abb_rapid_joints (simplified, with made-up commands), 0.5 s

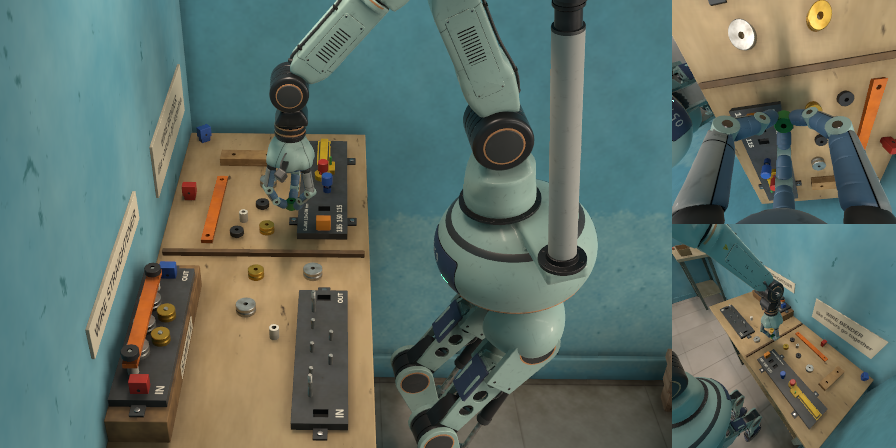R joints 7 9 123 3 39 41, 372 -40 108, 1 1 -100, 65 -76 0, 15, tips 0 -16 145, 13 7 145, -13 8 145. Torso joints 269. Base. Camera 557 1421 1132, -15 -79 -59, -98 18 1
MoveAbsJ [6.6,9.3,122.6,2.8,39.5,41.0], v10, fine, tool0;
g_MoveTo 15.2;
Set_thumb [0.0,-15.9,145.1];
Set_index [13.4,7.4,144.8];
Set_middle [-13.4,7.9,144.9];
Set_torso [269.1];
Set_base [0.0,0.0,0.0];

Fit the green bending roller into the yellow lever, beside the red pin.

MoveAbsJ [28.3,7.2,127.2,6.9,38.4,16.2], v300, fine, tool0;
g_MoveTo 0.0;
Set_thumb [0.0,1.1,136.1];
Set_index [-8.7,-4.6,130.7];
Set_middle [8.7,-5.1,129.7];
Set_base [0.1,-0.1,0.0];
